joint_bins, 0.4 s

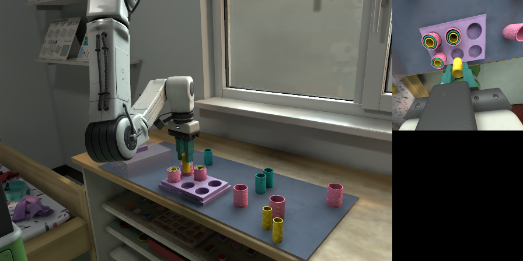R joints -40 -34 15 138 8 -105 29, 521 -22 137, 0 0 -100, 0 -100 0, 25. Torso joints 600. Base. Camera -179 -735 549, 69 65 -31, 67 -74 -5

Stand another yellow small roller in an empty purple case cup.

130 126 123 107 125 151 127 56 128 128 128 128
